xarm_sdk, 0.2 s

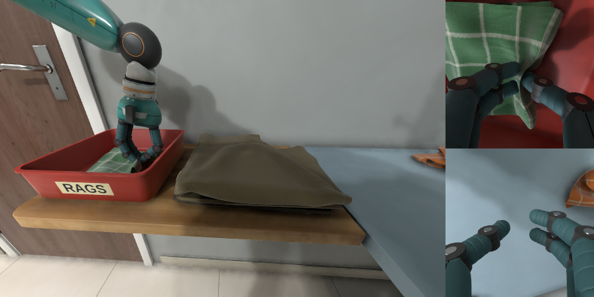R 517 -315 159, 0 -1 -100, 100 -1 0, 21, tips 0 -19 146, 12 18 146, -12 18 147. L 362 389 -3, -11 21 -97, 47 -85 -24, 0, tips 0 10 144, 12 -7 146, -12 -7 145. Base. Head 30 25. Camera 182 46 172, 78 45 -42, 50 -87 0
right.set_servo_cartesian([517.3, -315.0, 158.9, -179.7, 0.4, 89.6])
right.set_gripper_position(138)
right.move_thumb(0.0, -19.3, 145.5)
right.move_index(11.5, 18.4, 146.5)
right.move_middle(-11.5, 18.2, 146.6)
left.set_servo_cartesian([361.7, 389.3, -3.3, -166.2, 0.0, 28.7])
left.set_gripper_position(0)
left.move_thumb(0.0, 9.7, 144.2)
left.move_index(11.5, -7.2, 145.6)
left.move_middle(-11.5, -6.6, 145.2)
base.move(0.0, 0.0, 0.0)
head.move(30.1, 25.1)

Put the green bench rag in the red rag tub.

right.set_servo_cartesian([517.2, -315.1, 158.9, -179.7, 0.4, 89.6])
right.move_thumb(0.0, -19.7, 145.6)
right.move_index(11.5, 18.9, 147.1)
right.move_middle(-11.5, 18.5, 146.8)
left.set_servo_cartesian([362.8, 387.5, -4.4, -167.0, -0.6, 28.7])
left.set_gripper_position(149)
left.move_thumb(0.0, 20.7, 145.2)
left.move_index(11.5, -20.2, 146.6)
left.move_middle(-11.5, -20.6, 146.2)
head.move(29.9, 25.0)
